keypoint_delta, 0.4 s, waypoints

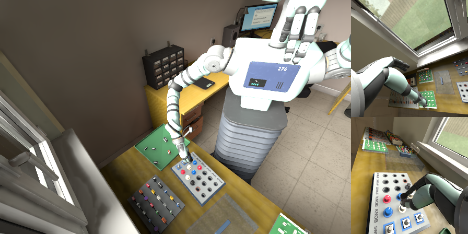R 41 777 457, 43 90 -2, -6 0 -100, 5, tips 13 26 104, 13 50 106, 6 37 56. L 217 135 328, 0 100 0, 30 0 95, 81, tips 13 10 103, 18 -89 104, 3 -90 105. Base. Camera 875, -3 70 71, 100 5 0

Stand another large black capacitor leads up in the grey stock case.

R536517483545473463539472475t501507498i501493498m500500500 L500500500500500500500500500 B500500500
